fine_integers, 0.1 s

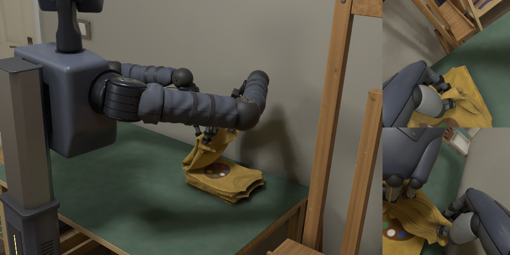R 594 -139 191, 0 -1 -100, -5 100 -1, 7, tips 15 30 125, 21 52 126, 3 52 127, -13 48 122, -27 49 109. L 459 -149 187, 0 -2 -100, -16 99 -2, 8, tips 14 -29 125, 21 -52 126, 5 -52 127, -12 -48 122, -28 -49 109. Base. Camera -672 -1185 858, 66 64 -38, 70 -71 3
59449,-13927,19067,860,-31374,212,706,1519,3028,12521,2120,5248,12629,298,5220,12724,-1270,4833,12178,-2726,4918,10921,45917,-14901,18679,-2594,31290,-246,779,1413,-2911,12514,2127,-5192,12613,487,-5189,12724,-1239,-4814,12219,-2764,-4854,10931,0,0,0

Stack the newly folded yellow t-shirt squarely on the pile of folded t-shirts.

59515,-14678,18510,859,-31373,592,0,2124,7934,9904,1831,2399,11141,532,3494,11766,-1236,4782,12115,-2709,4971,10918,45982,-15651,18099,-2584,31297,-640,3,2088,-7879,9910,1797,-2469,11198,509,-3495,11776,-1112,-4192,11902,-2757,-4847,10929,-1,1,-1
